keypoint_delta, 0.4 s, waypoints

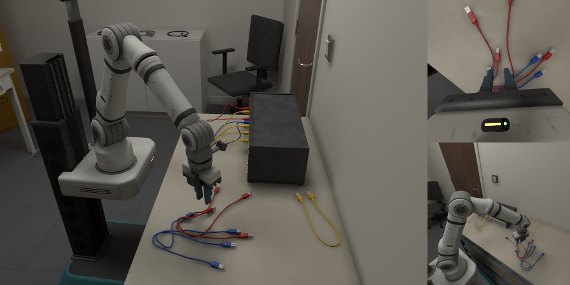R -38 664 796, 5 100 5, 76 0 -65, 23. Base. Camera 745, -1 51 86, 100 1 0

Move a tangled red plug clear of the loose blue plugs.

R504556509532496522518496520
